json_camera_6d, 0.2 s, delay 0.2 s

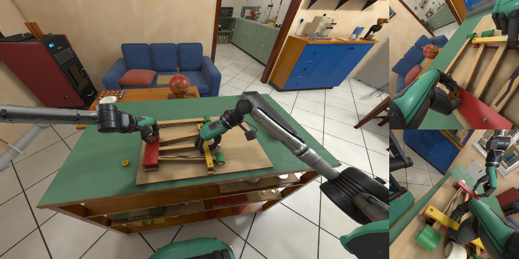R 49 81 530, -7 71 70, -99 5 -15, 18, tips 15 31 124, 23 63 125, 6 64 125, -10 43 56, -22 42 51. L -180 38 549, 0 69 73, -34 68 -65, 18, tips 14 -30 124, 24 -62 125, 6 -64 125, -10 -43 56, -22 -42 51. Base. Head -8 37. Camera 483, 2 -71 -71
{"right": {"position": [0.049, 0.081, 0.530], "rotation": [0.146, 0.702, -0.697, -0.987, 0.053, -0.153], "gripper": 0.018, "thumb": [0.015, 0.031, 0.124], "index": [0.023, 0.063, 0.125], "middle": [0.006, 0.064, 0.125], "ring": [-0.010, 0.043, 0.056], "little": [-0.022, 0.042, 0.051]}, "left": {"position": [-0.180, 0.038, 0.549], "rotation": [0.939, 0.251, -0.235, -0.344, 0.682, -0.646], "gripper": 0.018, "thumb": [0.014, -0.030, 0.124], "index": [0.024, -0.062, 0.125], "middle": [0.006, -0.064, 0.125], "ring": [-0.010, -0.043, 0.056], "little": [-0.022, -0.042, 0.051]}, "base": [0.000, 0.000, 0.000], "head": [-0.142, 0.645]}

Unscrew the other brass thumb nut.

{"right": {"position": [0.049, 0.080, 0.530], "rotation": [0.146, 0.702, -0.697, -0.987, 0.052, -0.154], "gripper": 0.003, "thumb": [0.015, 0.042, 0.120], "index": [0.023, 0.058, 0.124], "middle": [0.006, 0.059, 0.124], "ring": [-0.010, 0.043, 0.056], "little": [-0.021, 0.042, 0.051]}, "left": {"position": [-0.180, 0.035, 0.551], "rotation": [0.922, -0.264, 0.283, 0.386, 0.680, -0.623], "gripper": 0.003, "thumb": [0.018, -0.045, 0.119], "index": [0.023, -0.056, 0.123], "middle": [0.005, -0.057, 0.123], "ring": [-0.010, -0.043, 0.056], "little": [-0.022, -0.042, 0.051]}, "base": [0.000, 0.000, 0.000], "head": [-0.143, 0.646]}
